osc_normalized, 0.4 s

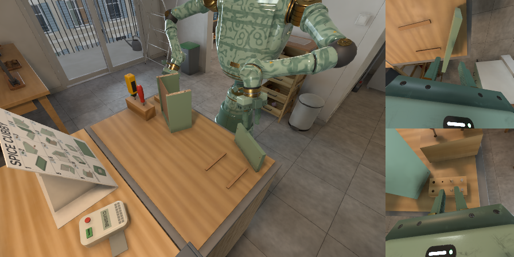R 393 -335 88, 71 4 -71, 6 -100 -1, 22. L 479 279 191, 16 28 -95, -85 52 1, 44. Base. Camera 1082 458 704, -56 -46 -68, -63 77 -1

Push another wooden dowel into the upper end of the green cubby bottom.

[0.109, 0.001, -0.149, 0.000, 0.000, 0.000, 0.59, 0.005, -0.006, -0.086, 0.002, 0.003, -0.012, 0.20, 0.000, 0.000, 0.000]
